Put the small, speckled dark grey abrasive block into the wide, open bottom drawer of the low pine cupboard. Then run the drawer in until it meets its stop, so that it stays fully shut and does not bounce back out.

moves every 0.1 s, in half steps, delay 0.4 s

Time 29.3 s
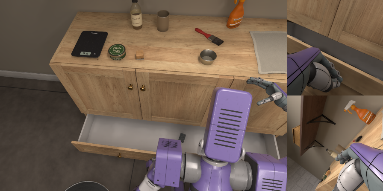C556 R610680369400491496497488599096t515488623i521606624m504606625r487607622e672754312 L507851345567553551551517416000t515455624i524450625m505450624r490460563e468770264

L516500597502502500500r500499501
L515500599t501495498m500494502
L514500597
L514500597
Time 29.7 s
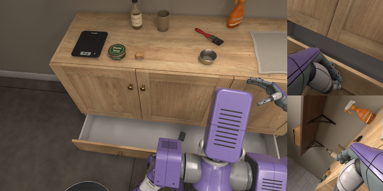C556 R610680369400491496497488599096t515488623i521606624m504606625r487607622e672754312 L508851355566554552552517416000t515460624i523452624m506455623r490459559e470775269

L515500599
L514500597m500493502
L514500596
L514500596
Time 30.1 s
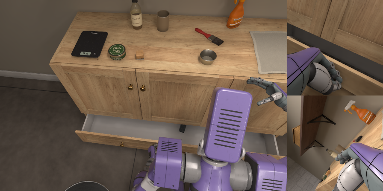C556 R610680369400491496497488599096t515488623i521606624m504606625r487607622e672754312 L510851371567554552552517416000t515460624i523452624m505454623r490458560e472780276

L513498594m499493503
L510498580t501496499
L507498562
L503498536t501496498
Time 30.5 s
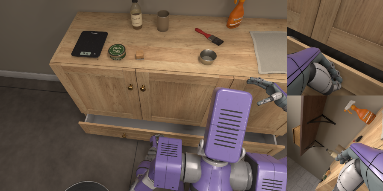C556 R610680369400491496497488599096t515488623i521606624m504606625r487607622e672754312 L513851390567553552552517416000t515460624i523452624m505454622r490458560e476787289

hold
hold
hold
hold
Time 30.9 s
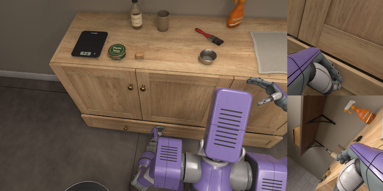C556 R610680369400491496497488599096t515488623i521606624m504606625r487607622e672754312 L516851405567553552551517416000t515460624i523452624m505454623r490458560e479789301

L501500512t501497499
L502500516
L503500520
L503500520i501498501
L503500520
L503500520
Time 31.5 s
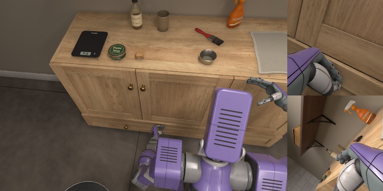C556 R610680369400491496497488599096t515488623i521606624m504606625r487607622e672754312 L516851407567554552551517416000t515460623i523452624m505454622r490458560e480790303

L503498520
L503498520
L500500500500500500500
L500500498500502500500
